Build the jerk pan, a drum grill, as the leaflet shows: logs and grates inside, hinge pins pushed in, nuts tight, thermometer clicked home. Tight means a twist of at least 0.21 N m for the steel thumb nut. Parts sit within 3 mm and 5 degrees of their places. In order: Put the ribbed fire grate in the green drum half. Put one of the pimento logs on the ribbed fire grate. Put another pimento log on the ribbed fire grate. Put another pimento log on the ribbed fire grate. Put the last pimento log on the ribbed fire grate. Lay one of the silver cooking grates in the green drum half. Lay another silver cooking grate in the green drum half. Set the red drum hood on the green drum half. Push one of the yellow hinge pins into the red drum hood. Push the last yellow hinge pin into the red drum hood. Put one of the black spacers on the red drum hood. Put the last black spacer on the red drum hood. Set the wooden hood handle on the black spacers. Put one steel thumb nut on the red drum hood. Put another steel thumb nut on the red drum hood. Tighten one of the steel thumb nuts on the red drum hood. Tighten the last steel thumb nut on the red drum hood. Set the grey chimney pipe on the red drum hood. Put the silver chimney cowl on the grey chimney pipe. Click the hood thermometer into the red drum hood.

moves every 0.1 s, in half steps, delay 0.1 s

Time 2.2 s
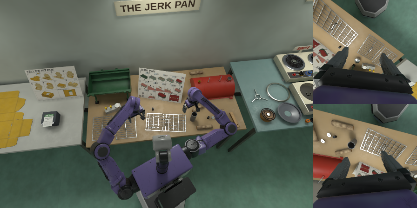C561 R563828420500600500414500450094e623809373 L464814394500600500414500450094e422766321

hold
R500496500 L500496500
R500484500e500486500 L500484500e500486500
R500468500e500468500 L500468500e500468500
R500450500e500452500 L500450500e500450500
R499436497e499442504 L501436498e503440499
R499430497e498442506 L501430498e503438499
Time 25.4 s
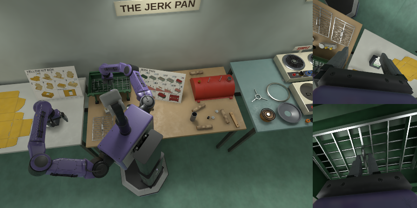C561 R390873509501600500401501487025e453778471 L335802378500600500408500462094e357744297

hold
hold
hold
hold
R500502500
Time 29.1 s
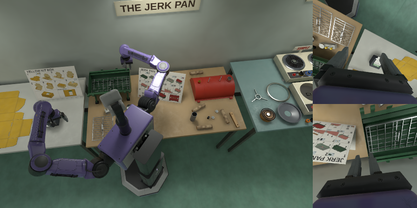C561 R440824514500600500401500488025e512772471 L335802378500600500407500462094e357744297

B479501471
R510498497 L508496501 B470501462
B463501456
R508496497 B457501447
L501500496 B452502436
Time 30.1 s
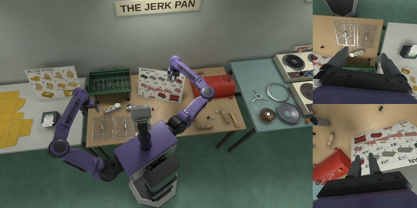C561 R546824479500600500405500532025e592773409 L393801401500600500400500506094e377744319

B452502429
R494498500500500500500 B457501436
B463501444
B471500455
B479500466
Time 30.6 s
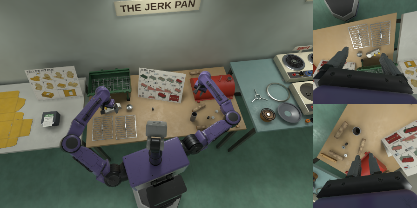C561 R588824445500600500414499551025e619773367 L422801402500600500404500527094e390744325

R494500504 L494502504 B488500479
L492504503 B496500488
R493500506 B503500490
L495502502 B507499482
R499502502 L499500502 B510499470
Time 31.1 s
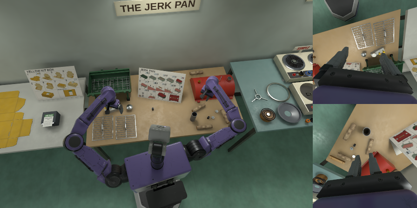C561 R595823439500600500417500555025e623773360 L427802404500600500405500531094e392744328

R504502500 B514499460
L506498500 B517499453
B521498444
L500502504 B524498436
R500500500 B527498431
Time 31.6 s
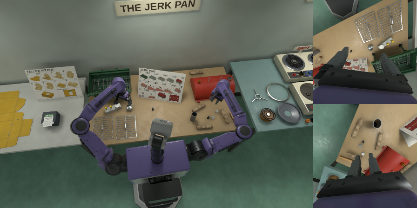C561 R618823430500600500428500569025e631773347 L446801424500600500412500547094e398744356

B528498427
B530497420
R503500497 B532497415
B533497414
B534497414
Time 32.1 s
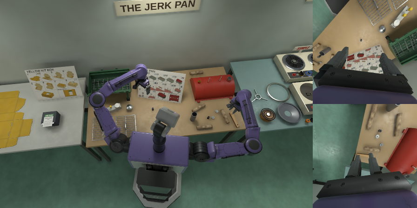C561 R649824408500600500449500586025e639773325 L483801451500600500428500570094e417744398

L502500501 B534497413
B533497413
B532497416
B531497419
B529497424
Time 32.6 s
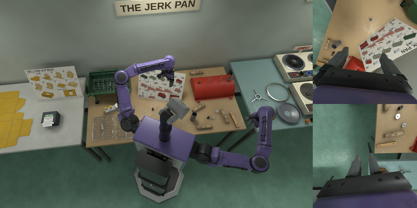C561 R675824376500600500477500597025e640773300 L529801466500600500452500588094e451743436

L498500499 B527497429
B525498437
B522498445
R499500502 B518498452
L496500500 B515498459
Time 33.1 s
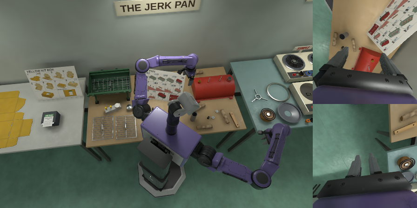C561 R687824350500600500499500600025e636773282 L564802469500600500473500596094e481743456

R497498501 B512499469
R497498501 B508499480
B504499489
R497498503 L495500502
L494498500
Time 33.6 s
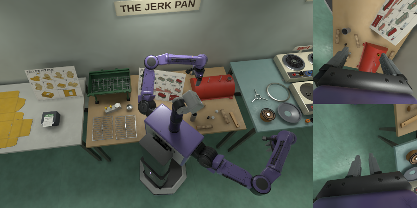C561 R689824342500600500505500600025e635773278 L574802469500600500479500598094e490744461

hold
hold
hold
hold
hold
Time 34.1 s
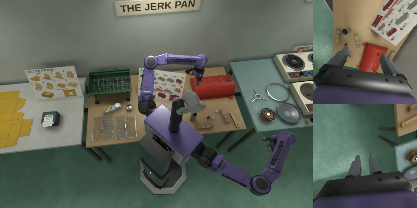C561 R689824342500600500506500600025e634773278 L574802468500600500479500598094e490743461

hold
L503518497500498500500
L512538492500496500460
L522572487500492500460
L531598482500488500463e536528512
L537620478500484500500e546536514
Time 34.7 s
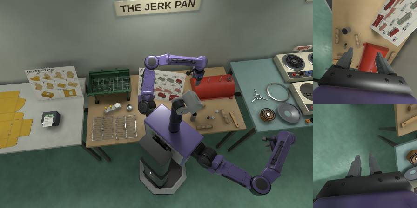C561 R689824341500600500506500600025e634773278 L575808467500600500476500597045e493745462

L540632475500482500500e552544515
L540636475501482498500e560546511
L543636474501482498500e563550508
L543636474501484498500e567552505
L543638474501484498500e570558502
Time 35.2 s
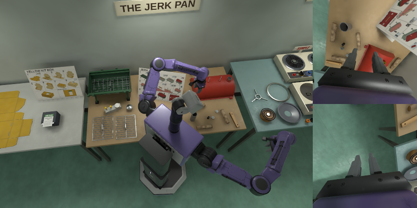C561 R689824342500600500506500600025e634773278 L583834462499600500465500594046e505755464

L540640475501484498500e570562498
L538640476501482498500e569566493
L534638479501482498500e567570490
L532634480499482497500e563576489
L526620484499486497500e550570488
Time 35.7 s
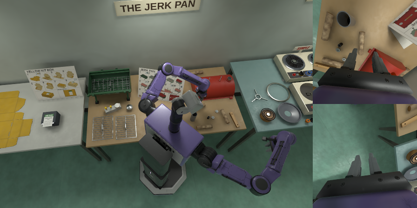C561 R689824342500600500506500600025e634773278 L591862457499600500454500589046e519768462

L517600490501488498500e541562489
L509576495
L503554499
L500534500
hold
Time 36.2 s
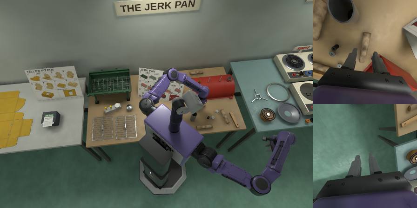C561 R689824342500600500506500600025e634773278 L594879456500600500449500586046e525777460

hold
hold
hold
L501514503
L505532504
L507554505
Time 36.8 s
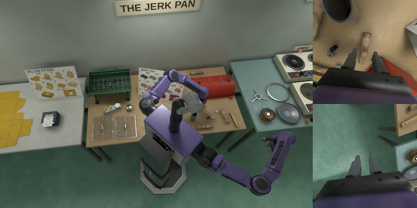C561 R689824342500600500506500600025e634773278 L594883456500600500449500586046e526779460

L510568506
L509570506
L505564504500500500500e513552488
L501552503e506542491
L500538500
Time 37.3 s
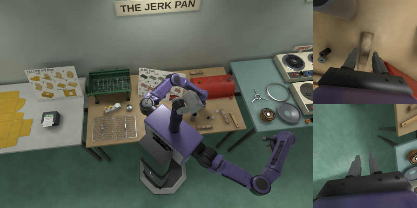C561 R689824342500600500506500600025e634773278 L596895457500600500449500586046e529789457

L500524500
hold
hold
hold
L498500499500500500460
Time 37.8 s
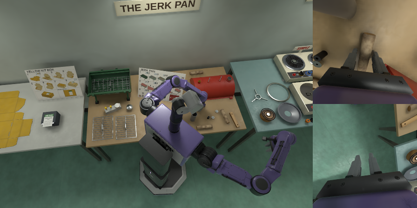C561 R689824342500600500506500600025e634773278 L596898457500600500448500586046e530791457

L498498499500500500460
L499498502500500500460
hold
hold
L500500500
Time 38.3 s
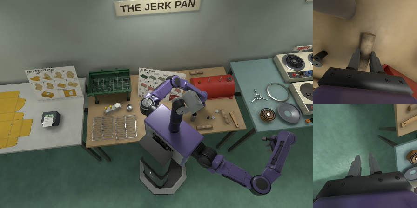C561 R689824342500600500506500600025e634773278 L596898457500600500448500586031e530791457

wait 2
R491506516 L498480499
R479514535500498500520 L497458501500502500500
R462526567 L493422512500508500500
R446536591500496500500 L485398526500516500500e460432529
R434542609500494500500 L474380543498524499500e442426537
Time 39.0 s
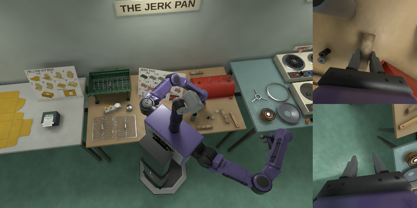C561 R685827350500600500505500600045e636768282 L595889458500600500451500587031e527784459

R427548617 L463376560497528501500e428434540
R422550619502494501500 L456378573499530502500
R416552617502494501500e519464587 L450382581499530502500
R411552615502494501500e517474591 L449386585500532500500
R407552609502494501500e515480592 L448388587500532500500
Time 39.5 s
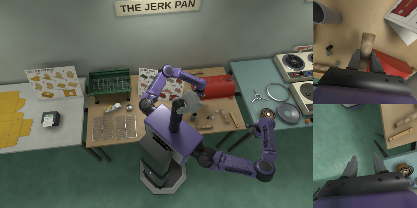C561 R670837373500600499501501600045e640759298 L587865472500600500470500595031e512772467

R400552604502494501500e510484592 L445390588500532500500
R394552597503494499500e506486593 L444392592500530500500
R386552590503494499500e501490593 L444392592499530502500
R381554581502494501500e497492594 L444390590499530502500
R378554574502494501500e492492594 L444390590500530500500
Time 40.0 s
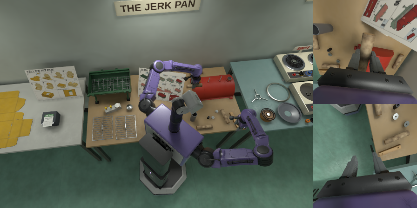C561 R650847392501600499497501600045e641756317 L576844490500600500491500600031e498765469

R374556566502494501500e490498595 L443394589500530500500
R371554558502494501500e485502595 L431406591502530501500
R365554551502494501500e479502595 L418422590502530501500
R364556542502494501500e475506595 L404446589502530501500
R363558535502492501500e471510594 L391466588500532500500
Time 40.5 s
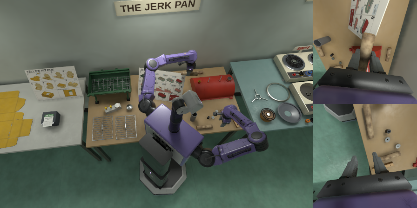C561 R624859404500600500493500600045e638756337 L562826508500600500512500599031e488763470

R368568527 L381482586500532500500
R379576522502494501500 L377492586500530500500
R408582515502494501500 L374496583499530502500
R440580510e478544565 L373498580501530503500e442526498
R470570505e490546541 L371498573502530501500
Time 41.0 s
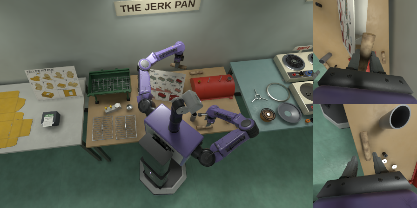C561 R603873409500600500488500599045e632761355 L538824525500600499533501595031e475766471

R488554502 L368498565502530501500
R498534499 L364500555500530500500
L357500544500532500500
R501506498500500500500 L355500534500532500500
R500500500 L352500525500532500500
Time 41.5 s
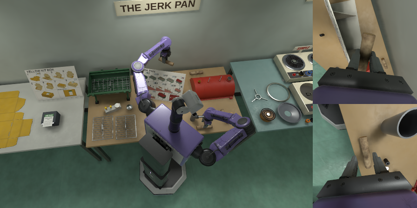C561 R601881409500600500488500599045e631766358 L511824537500600500552500585031e462771469

L351498516499532502500
L351498507499530502500
L352500499501530503500
L350500492502530501500
L353502486500530500500
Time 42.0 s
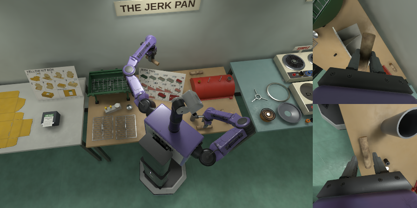C561 R601881409500600500488500599045e631766358 L482824539500600500569500572031e447776463

L352504481500530500500
L354508476500530500500
L356512472500530500500
L356516466499532502500
L356520461499532502500
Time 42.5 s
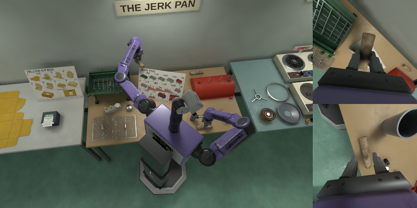C561 R601881409500600500488500599045e631766358 L452826535501600500583499556031e434784454

L361524455499532502500
L363530449499530502500e458548444
L367534444500530500500e460544443
L369540439499530502500e464544440
L373546436500530500500e469546442
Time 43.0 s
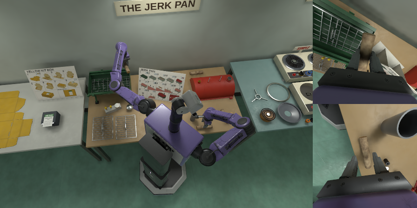C561 R601881409500600500488500599045e631766358 L425832526500600500593500537031e425794443

L377552435499530502500e476548447
L388562442500532500500
L404572450500530500500
L432570464500526500500
L461564478499518502500
